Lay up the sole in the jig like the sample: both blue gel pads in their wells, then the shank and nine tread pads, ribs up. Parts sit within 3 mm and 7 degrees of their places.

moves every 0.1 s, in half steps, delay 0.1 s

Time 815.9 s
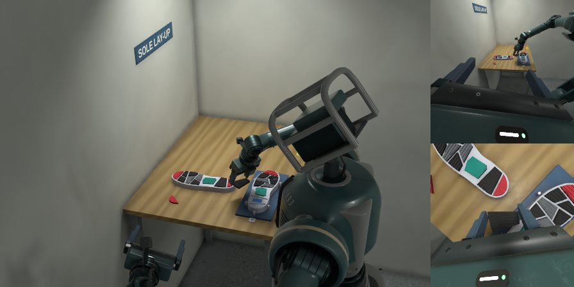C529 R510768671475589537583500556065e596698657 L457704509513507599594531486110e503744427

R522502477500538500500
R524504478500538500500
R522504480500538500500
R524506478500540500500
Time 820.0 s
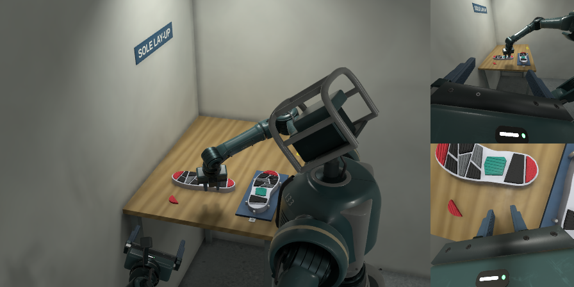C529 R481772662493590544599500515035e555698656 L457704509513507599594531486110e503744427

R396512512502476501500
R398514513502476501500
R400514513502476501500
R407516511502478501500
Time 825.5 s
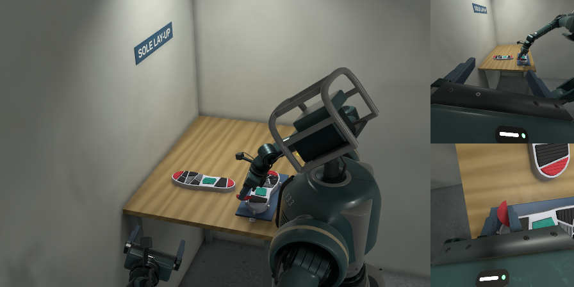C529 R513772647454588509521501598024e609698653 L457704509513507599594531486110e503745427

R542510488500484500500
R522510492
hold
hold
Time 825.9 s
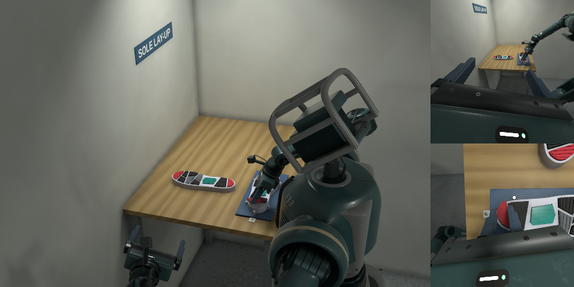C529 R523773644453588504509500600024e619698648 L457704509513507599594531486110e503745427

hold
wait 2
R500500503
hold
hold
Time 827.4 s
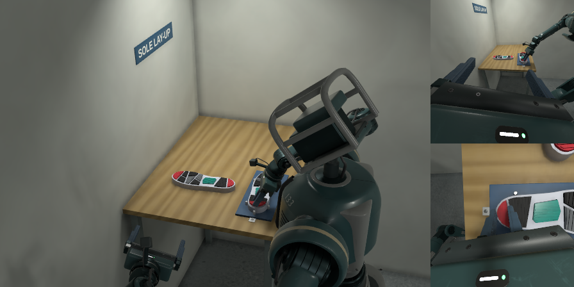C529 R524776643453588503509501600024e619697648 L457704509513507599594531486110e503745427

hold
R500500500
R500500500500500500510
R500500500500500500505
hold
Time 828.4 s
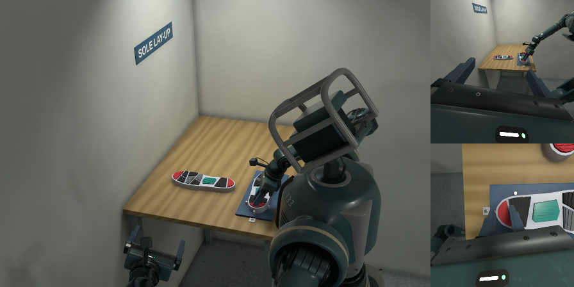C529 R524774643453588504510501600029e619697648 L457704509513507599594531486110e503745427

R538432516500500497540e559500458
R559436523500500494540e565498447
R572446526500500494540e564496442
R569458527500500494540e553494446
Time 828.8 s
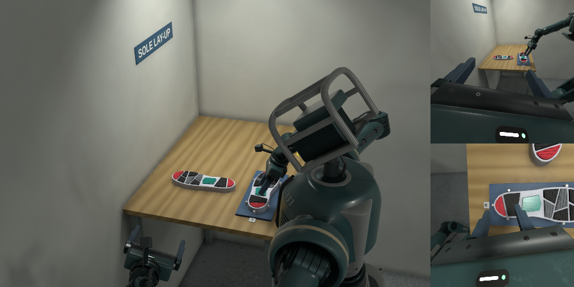C529 R532761646455589504510501600056e630697639 L457704509513507599594531486110e504744427

R563468524500500494540e541496454
R550482521500500494536
R537496515
R519502508
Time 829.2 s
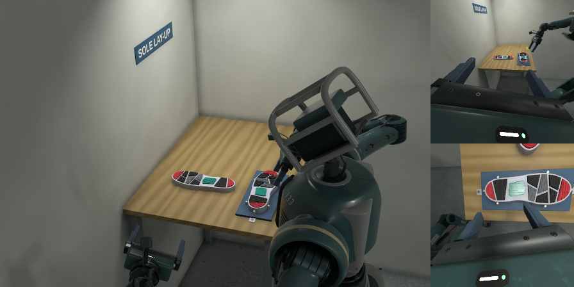C529 R545754652459591504510500600092e640696629 L457704509513507599594531486110e504744427

hold
hold
R500500500
hold
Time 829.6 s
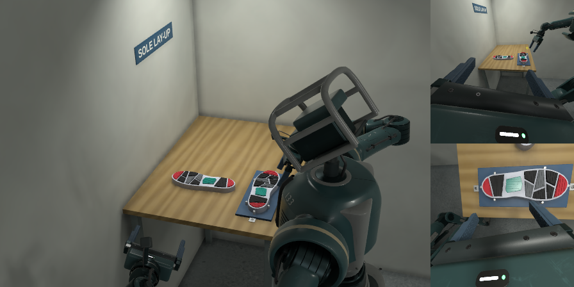C529 R547754653459591504510500600110e641696627 L457704509513507599594531486110e504744427

hold
hold
hold
hold
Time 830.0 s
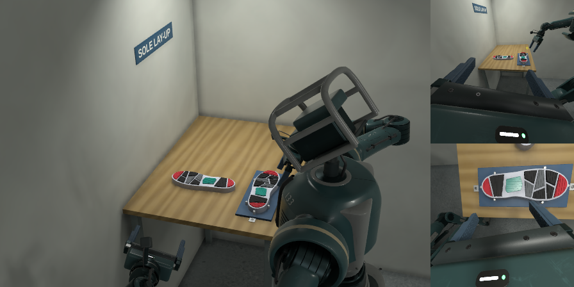C529 R548754653459591504510500600110e641695627 L457704509513507599594531486110e504744427

hold
hold
hold
hold
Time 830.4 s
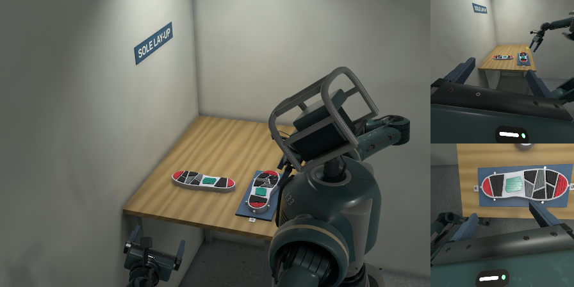C529 R548754653459591504510500600110e641695627 L457704509513507599594531486110e504744427

done
